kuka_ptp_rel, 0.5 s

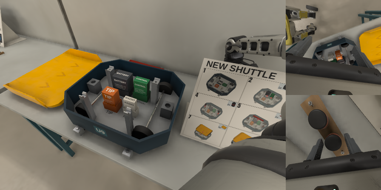R joints 100 80 -129 59 -80 81 153, 294 -646 54, -28 -1 -96, -6 100 1, 58. L joints 124 37 -85 96 -59 110 156, 380 150 405, 0 0 -100, 100 0 0, 110. Torso joints 459. Base. Head -32 45. Camera 109 -43 485, 60 -37 -71, -53 -85 0

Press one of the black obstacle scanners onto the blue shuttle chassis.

R: PTP_REL {A1 0.34, A2 0.17, A3 0.13, A4 0.19, A5 -0.32, A6 0.39, A7 0.09}
R: GRIP(24.4)
